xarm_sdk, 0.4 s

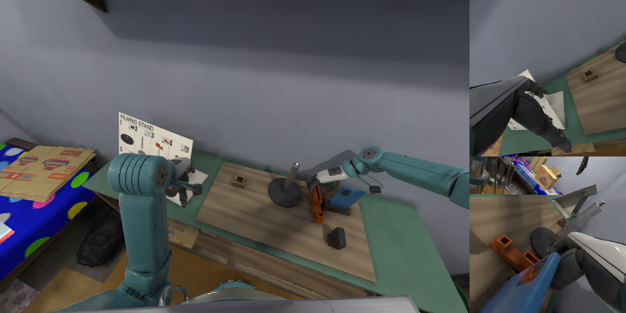R 461 -366 68, 0 0 -100, 22 98 0, 33, tips 15 24 124, 21 72 125, 4 72 125. L 392 130 236, 0 0 -100, -100 1 0, 96, tips 15 12 123, 21 -106 124, 4 -106 125. Base. Camera 124 -3 641, 69 -2 -73, -3 -100 0
right.set_servo_cartesian([460.7, -366.4, 67.6, -179.9, 0.0, 167.6])
right.set_gripper_position(293)
right.move_thumb(15.2, 23.6, 123.9)
right.move_index(21.0, 71.6, 124.9)
right.move_middle(3.6, 71.8, 124.9)
left.set_servo_cartesian([391.7, 130.4, 235.9, 179.9, 0.0, -90.5])
left.set_gripper_position(850)
left.move_thumb(15.2, 12.0, 123.1)
left.move_index(21.2, -105.7, 124.2)
left.move_middle(4.1, -106.2, 125.3)
base.move(0.0, 0.0, 0.0)

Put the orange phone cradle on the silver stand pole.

right.set_servo_cartesian([460.6, -366.6, 56.7, -179.8, 0.1, 167.5])
right.set_gripper_position(252)
right.move_thumb(15.3, 24.1, 124.0)
right.move_index(21.0, 70.0, 125.2)
right.move_middle(4.7, 70.8, 124.8)
left.set_servo_cartesian([391.7, 130.7, 235.8, 179.9, 0.0, -90.5])
